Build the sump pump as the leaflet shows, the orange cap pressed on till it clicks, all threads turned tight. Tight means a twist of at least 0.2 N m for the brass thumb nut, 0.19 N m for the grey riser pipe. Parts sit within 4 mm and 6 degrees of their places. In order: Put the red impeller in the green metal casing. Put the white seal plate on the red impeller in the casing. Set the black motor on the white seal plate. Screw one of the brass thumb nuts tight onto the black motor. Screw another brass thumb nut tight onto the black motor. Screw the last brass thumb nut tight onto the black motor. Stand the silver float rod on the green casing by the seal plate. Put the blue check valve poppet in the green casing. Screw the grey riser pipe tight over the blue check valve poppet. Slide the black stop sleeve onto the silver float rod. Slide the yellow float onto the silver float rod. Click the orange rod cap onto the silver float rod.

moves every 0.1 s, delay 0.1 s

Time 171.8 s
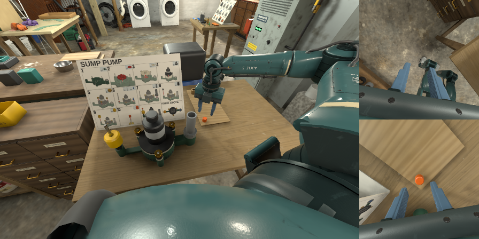C547 R530605362499600499591500459046e595535327 L377557249500600500567500574036e377530178 E469547

hold
hold
R499509500e497498502
R499519500
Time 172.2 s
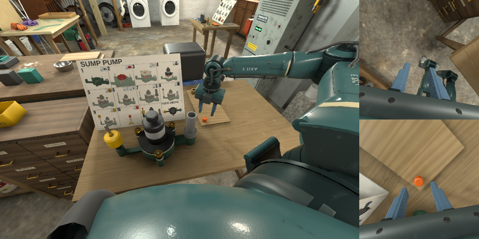C547 R530606363499600499591500459046e595535327 L377557249500600500567500574036e377530178 E469547

R499522500501499500500
R500521499
R500515499
R500510500
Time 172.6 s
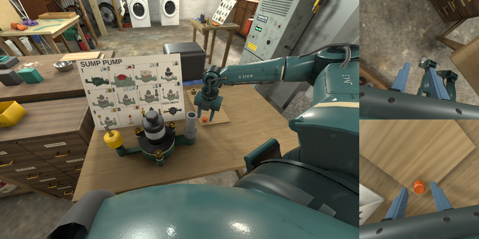C547 R530615362500600499592500460046e593536329 L377557249500600500567500574036e377530178 E469547

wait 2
R500500500
R500500500500500500460
R500500500500500500460
R500500500500500500460
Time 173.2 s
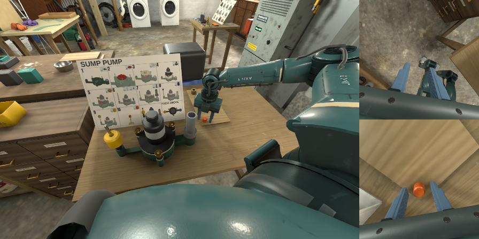C547 R530617362500600500592500460046e593537329 L377557249500600500567500574036e377530178 E469547

hold
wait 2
R500500500500500500460
hold
hold
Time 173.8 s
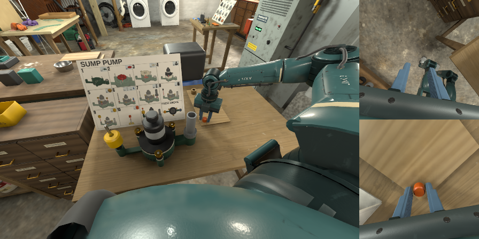C547 R530617362500600500592500460023e593537329 L377557249500600500567500574036e377530178 E469547

hold
R500496500
R500489500
R500485500
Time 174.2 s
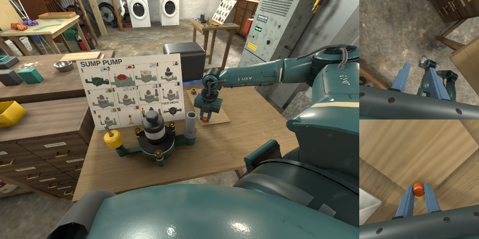C547 R530617362500600500592500460021e593537329 L377557249500600500567500574036e377530178 E469547

R500486500
R500490500
R500495500
hold
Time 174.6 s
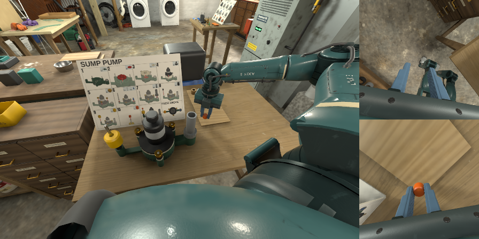C547 R530611362500600500592500460021e594536328 L377557249500600500567500574036e377530178 E469547

hold
R487495502
R474490504
R462485507
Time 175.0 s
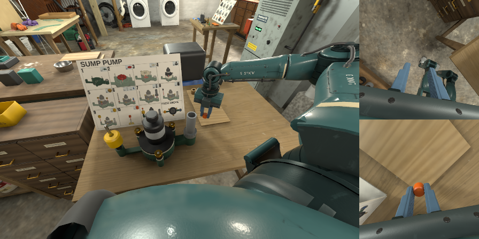C547 R528610363499600500592500460021e592535329 L377557249500600500567500574036e377530178 E469547

R456482508e464489520
R452480508e460487519
R452480507e457489517
R452480507e457491514
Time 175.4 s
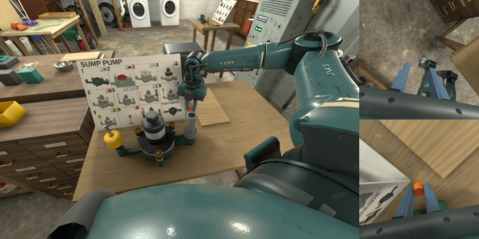C547 R510602365500600499592500460021e577531337 L377557249500600500567500574036e377530178 E469547

R452480506e457492511
R452479502e457491508
R453479498
R454477492
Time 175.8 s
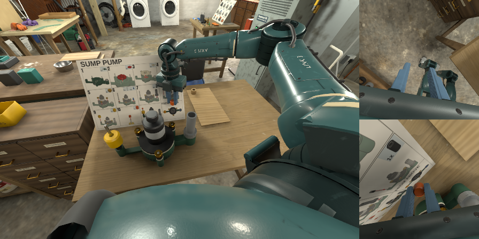C547 R489594367500600499592500460021e559527342 L377557249500600500567500574036e377530178 E469547

R456477486500501500500
R458477479
R462477472
R466477467
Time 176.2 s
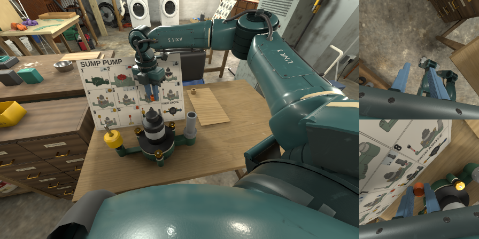C547 R470584361500600499591499459021e542523342 L377557249500600500567500574036e377530178 E469547

R470478463
R474480460
R476481459
R477481457e479485490
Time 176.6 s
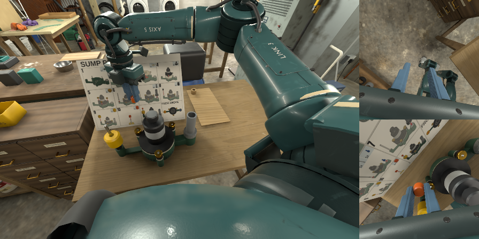C547 R457574346500600499591500459021e532518340 L377557249500600500567500574036e377530178 E469547

R478480458e478483488
R478481458500500501500
R479483460
R484492470
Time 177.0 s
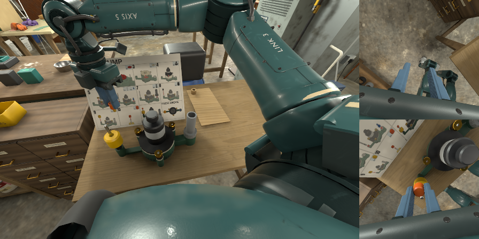C547 R447566327500600499591500459021e522511335 L377557249500600500567500574036e377530178 E469547

R490501481
R495504492
R498502498
hold
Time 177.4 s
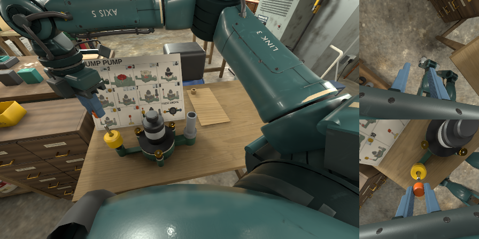C547 R442565318499600499591500459021e517509332 L377557249500600500567500574036e377530178 E469547

hold
R500509501
R501518501
R501520501
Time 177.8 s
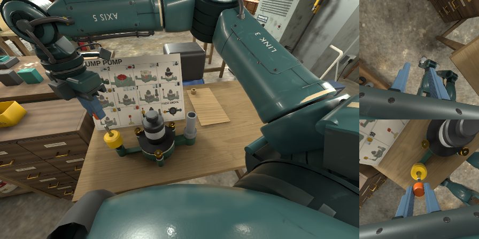C547 R442567318499600499591500459021e516510332 L377557249500600500567500574036e377530178 E469547

R500516501
R500512500
R500509500
R500507500
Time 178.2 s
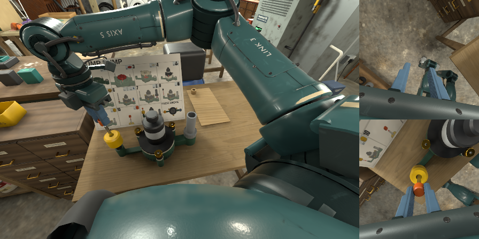C547 R442574318499600499591500459021e516513333 L377557249500600500567500574036e377530178 E469547

R500507500
R500507500
R500507500
R500507500
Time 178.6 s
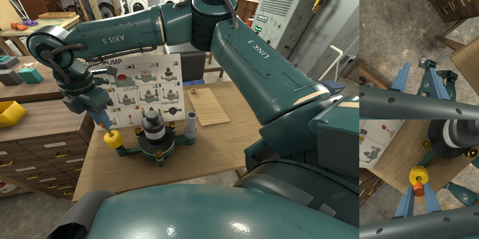C547 R442577318499600499591500459021e516515334 L377557249500600500567500574036e377530178 E469547

R500507500
R500507500
R500509500
hold
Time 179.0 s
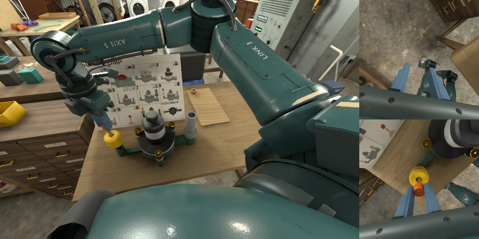C547 R442578318499600499591501459021e516516334 L377557249500600500567500574036e377530178 E469547

hold
R501505500
R501501500
R500497500
R500494500
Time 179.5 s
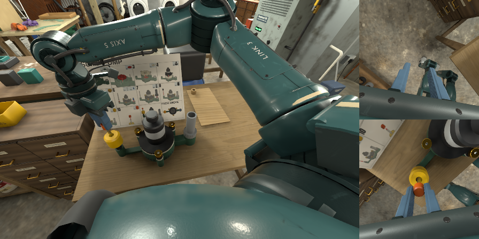C547 R442578318499600499591501459021e516516334 L377557249500600500567500574036e377530178 E469547

R500494500
hold
hold
R500499500
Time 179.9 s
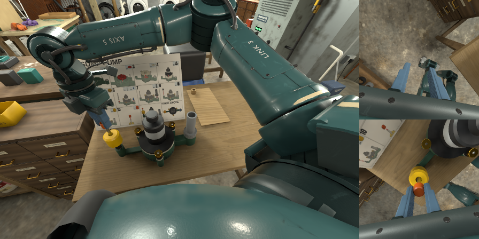C547 R442577318499600499591500459021e516515333 L377557249500600500567500574036e377530178 E469547

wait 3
R500503500
R500506500500500500515
hold
hold
